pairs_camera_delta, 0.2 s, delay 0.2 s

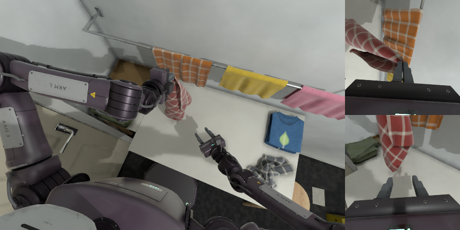R 150 91 790, -37 -55 75, 87 -48 8, 48. L -6 -144 585, 38 -49 78, 8 -82 -56, 2. Base. Camera 988, -9 -32 -94

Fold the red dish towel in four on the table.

R: position x=-4 y=-13 z=-36 rotation rx=+0.0 ry=-0.1 rz=+0.0 | L: position x=-3 y=-13 z=-35 rotation rx=+0.0 ry=+0.0 rz=-0.1 grip=+1 | base forward=+0 left=+0 turn_left=+0.0
